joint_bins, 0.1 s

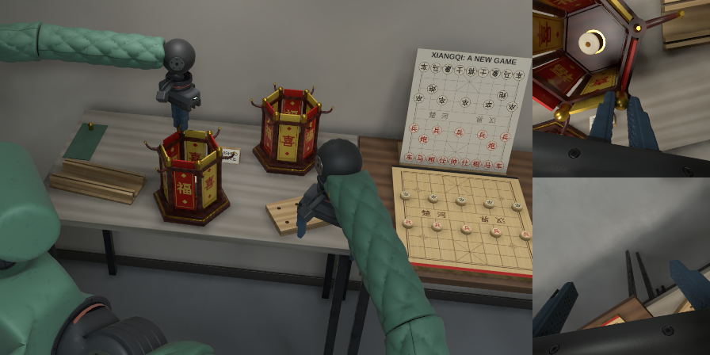R joints 150 79 -121 127 -65 106 -131, 499 -434 299, 0 0 -100, 0 100 0, 110. L joints 120 38 -110 101 112 -85 50, 769 142 218, -1 0 -100, 13 99 0, 16. Torso joints 462. Base. Camera -432 -790 1256, 68 37 -63, 51 -86 4

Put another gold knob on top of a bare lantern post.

128 128 128 128 128 128 128 255 128 128 128 128 128 128 128 0 128 128 128 128
